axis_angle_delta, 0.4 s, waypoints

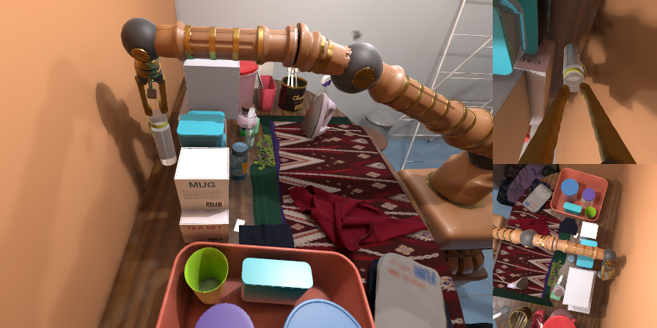R 1281 -187 273, 20 -46 -86, 92 39 0, 28. Camera 1007 574 735, -8 -71 -70, -100 5 6

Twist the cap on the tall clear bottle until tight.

position: 0.1 -0.1 0.7; rotation: 0.02 0.04 1.00 4.5
